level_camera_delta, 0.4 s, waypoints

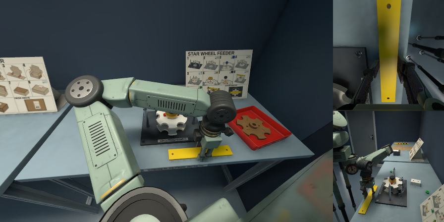R 144 442 224, 0 100 0, 8 0 -100, 44. Base. Head -25 43. Camera 461, 0 69 73, 100 0 0

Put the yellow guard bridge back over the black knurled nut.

R500491500500501501490 B500500500
